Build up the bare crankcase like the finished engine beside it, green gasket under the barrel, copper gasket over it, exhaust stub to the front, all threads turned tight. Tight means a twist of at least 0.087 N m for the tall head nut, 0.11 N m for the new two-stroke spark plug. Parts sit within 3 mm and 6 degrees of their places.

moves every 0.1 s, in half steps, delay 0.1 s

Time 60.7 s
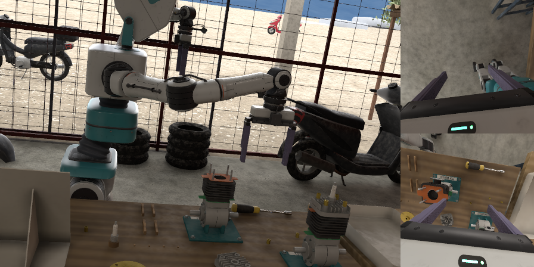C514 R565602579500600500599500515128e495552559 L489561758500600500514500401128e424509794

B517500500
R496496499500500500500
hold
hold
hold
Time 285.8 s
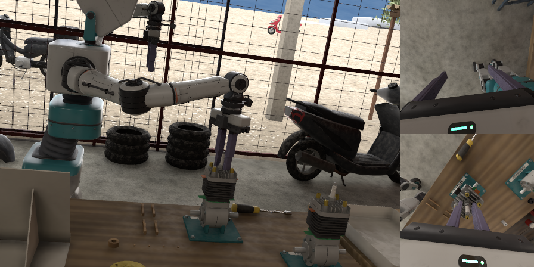C514 R530608574499600500565500424030e460558554 L451561753500600500516500401128e387509789

R500500497500498500500
R500500497500488500500
R497498497500474500500
R497498497500442500500
R498500499501410498500
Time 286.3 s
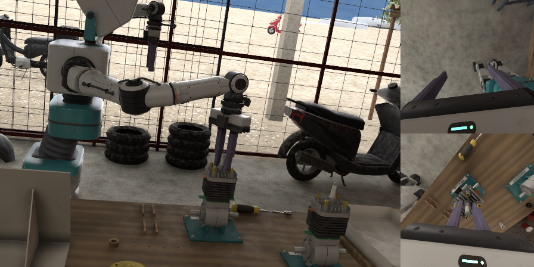C514 R529608574499600500573500431029e459558554 L451561753500600500516500401128e387509789

R500500500502398501500
R500500500500396500500
R502500501500396500500
R500500500500396500500
R500500500500394500500
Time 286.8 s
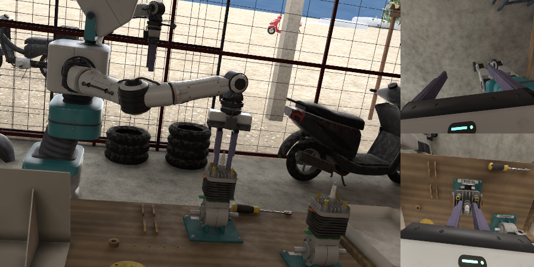C514 R529608574499600500598501517029e459558554 L451561753500600500516500401128e387509789

R500500500500394500500
R500500500501396498500
R500500500501396498500
R498500499500396500500
R500500500500396500500
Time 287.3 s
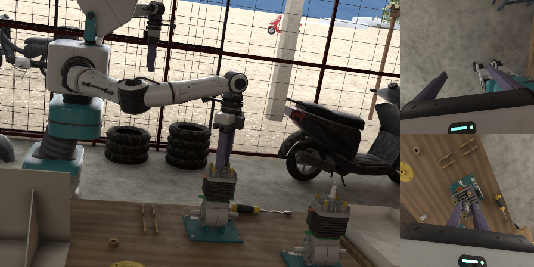C514 R529608574500600500538500593029e459558554 L451561753500600500516500401128e387509789

R500500500500394500500
R500500500500402500470e500492497
R501500498500438500500
R501500498500478500500
R500502500500496500500
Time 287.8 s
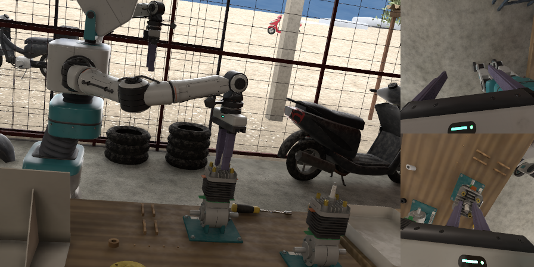C514 R529608574500600500454500589029e459557554 L451561753500600500516500401128e387508789

hold
hold
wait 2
R499500502500512500500
R499500502500524500500
R499500502500536500500
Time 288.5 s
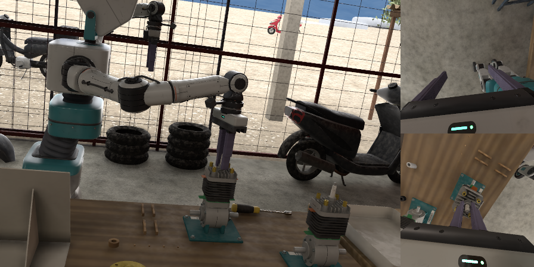C514 R529608574500600500456500590020e459557554 L451561753500600500516500401128e387509789

R499500502500548500500
R499500502500552500500
R499500502500548500500
R499500502500530500500
R499500502500512500500
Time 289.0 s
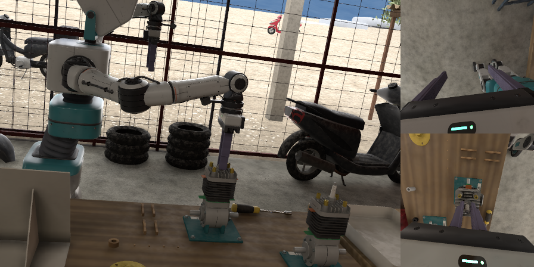C514 R529608574500600500495500600020e459557554 L451561753500600500516500401128e387509789

hold
hold
R499500502500536500500
R499500502500574500500
R499500502500586500500
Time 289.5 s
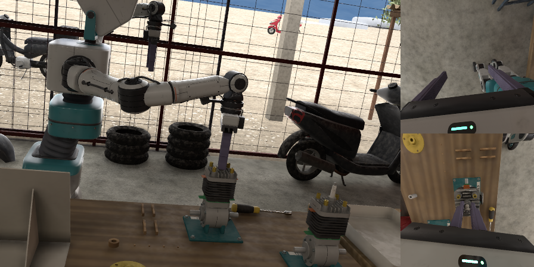C514 R529608574500600500511500599020e459557554 L451561753500600500516500401128e387509789

R500500503500588500500
R500500503500588500500
R500500503500586500500
R500500503500574500500
R500500503500560500500
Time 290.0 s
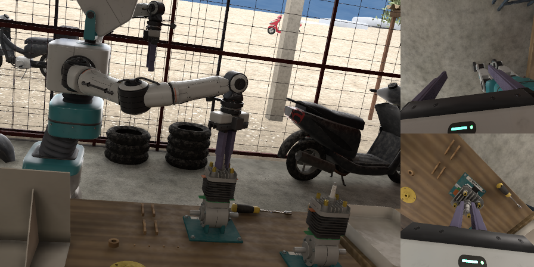C514 R529608574500600500581500559020e459558554 L451561753500600500516500401128e387509789

R500500503500554500500
R500500503500550500500
R500500503500530500500
R500500503500510500500
hold
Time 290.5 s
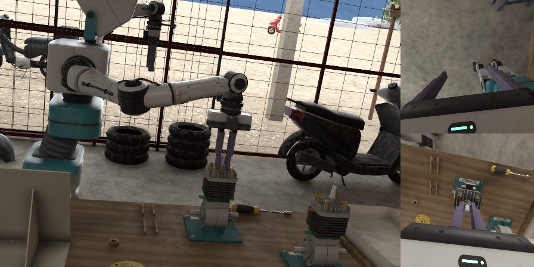C514 R529608574500600500598500517020e459559554 L451561753500600500516500401128e387509789

hold
R500500503500540500500e503494500
R500500503500578500500
R500500503500590500500
R500500503500590500500
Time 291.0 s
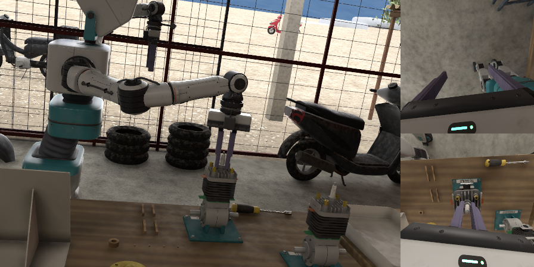C514 R529608574500600500599500488020e459558554 L451561753500600500516500401128e387509789

R500500503500576500500
R500500503500560500500
R502500504500554500500
R502500504500548500500
R500500503500530500500
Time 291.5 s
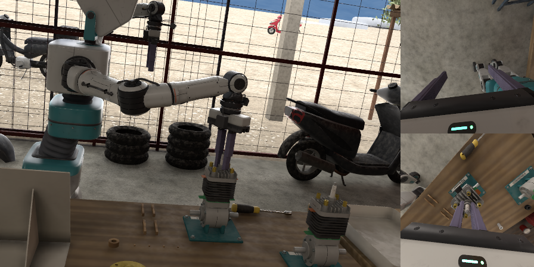C514 R529608574500600500570500428020e459559554 L451561753500600500516500401128e387509789

hold
hold
R502500504500500500510
hold
hold
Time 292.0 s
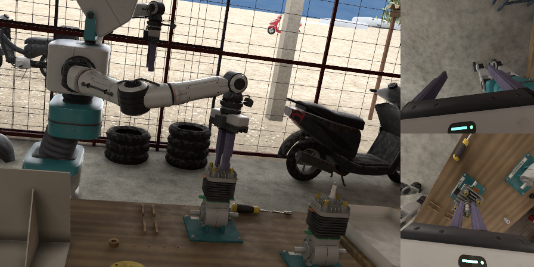C514 R529608574500600500559500419020e459559554 L451561753500600500516500401128e387509789

R502500501
R501500498500492500500
R500498497500454500500
R500498500500412500500
R500500500500394500500
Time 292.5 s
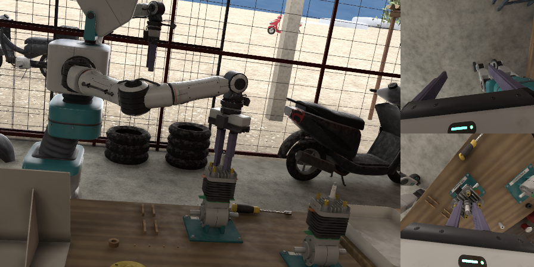C514 R529608574500600500577500437030e459559554 L451561753500600500516500401128e387509789

R500500500500392500500
R500500500500392500500
R500500500500392500500
R500500500500390500500
R500500500500390500500e500492497
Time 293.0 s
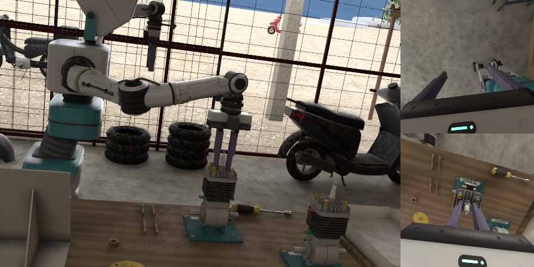C514 R529608574500600500594500534030e459558554 L451561753500600500516500401128e387509789

R500500500500392500500
R500500500500392500500
R500500500500390500500
R500500500502390501500
R500500500502392501500
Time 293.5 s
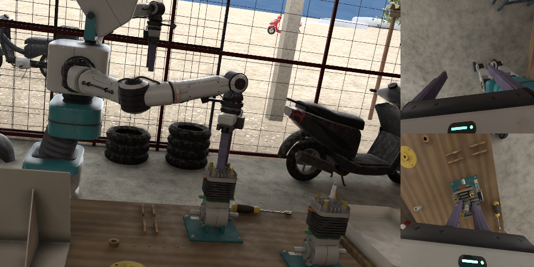C514 R529608574500600500517500599030e459557554 L451561753500600500516500401128e387509789

R500500500501392498500
R500500500501390498500
R500500500500390500500
R500500500500392500500
R500500500500392500500
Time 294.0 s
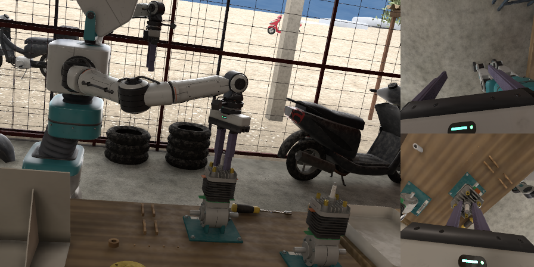C514 R529608574500600500423500564030e459557554 L451561753500600500516500401128e387509789

R500500500500392500500
R500500500500398500470
R500500500500436500500
R500500500500476500500
hold
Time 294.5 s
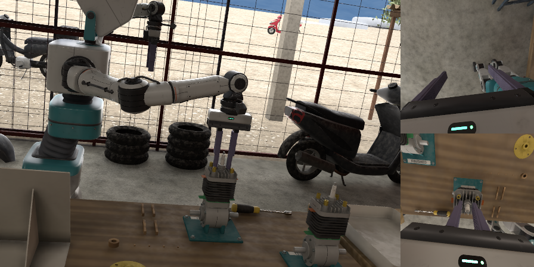C514 R529608574500600500401500490030e459557554 L451561753500600500516500401128e387509789

hold
hold
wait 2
R500500500500536500500e500494500
R500500500500570500500
R500500500500580500500
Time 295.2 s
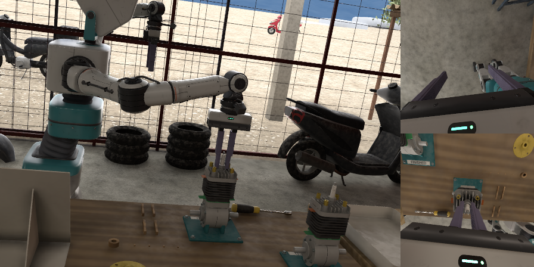C514 R529608574500600500400500500020e459557554 L451561753500600500516500401128e387508789

R500500500500582500500
R500500500500584500500
R500500500500582500500
R500500500500570500500
R498500499500560500500
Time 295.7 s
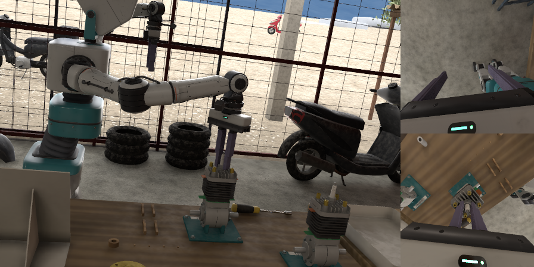C514 R529608574500600500428500569022e459557554 L451561753500600500516500401128e387508789

R497500500500556500500
R499502502500552500500
R499502502502532501500
hold
hold
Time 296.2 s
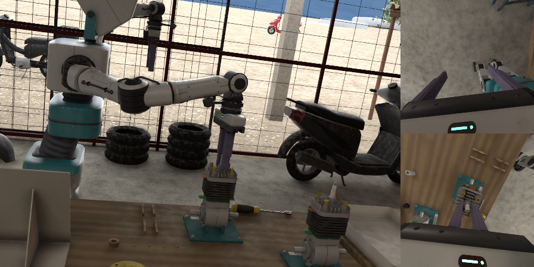C514 R529608574500600500466500594023e459558554 L451561753500600500516500401128e387508789

R499500502499500502510
R499500502499500502506
hold
hold
hold
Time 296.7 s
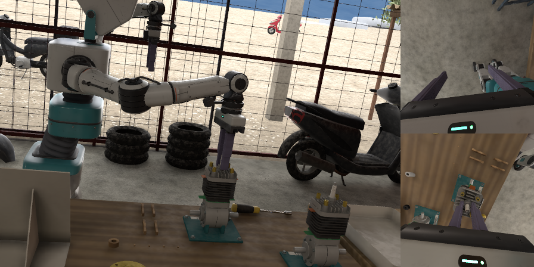C514 R529608574500600500467500594022e459557554 L451561753500600500516500401128e387508789

hold
R500498500
R500488500
R500472500
R500452500
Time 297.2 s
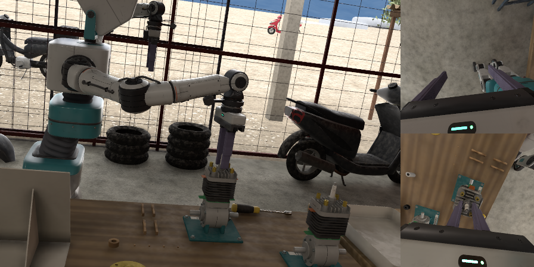C514 R529606574499600500467500594028e459557554 L451561753500600500516500401128e387508789

R502438501
R502440501
R500446500e505466510
R500458500e502464507
R501468498e500468506
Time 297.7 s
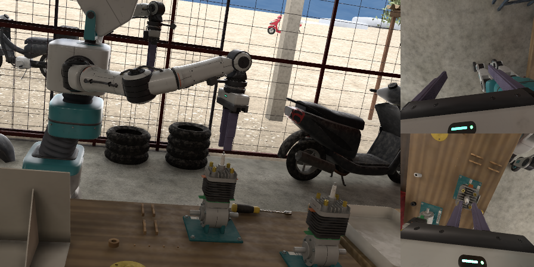C514 R529591574499600500467500594028e461550556 L451561753500600500516500401128e387509789

R500484500
R500496500
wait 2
B501500500
B507500500
B518500500
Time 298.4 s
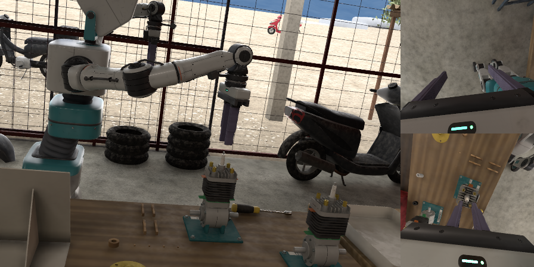C514 R529588574499600500467500594028e461546557 L451561753500600500516500401128e387509789

B532500500
B543500501
B552500501
B558500501
B561500501
